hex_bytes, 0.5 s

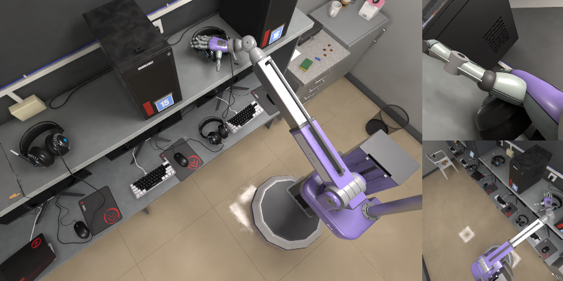R -38 985 871, -60 79 9, -79 -61 10, 93, tips 122 6 38, 26 137 96, 7 143 104, -19 136 98, -39 119 83. Camera 1603, 0 92 38, 100 0 0

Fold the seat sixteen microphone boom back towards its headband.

8028258057787FB7FC0008008008008008008007D781D7D48288627A1800800800
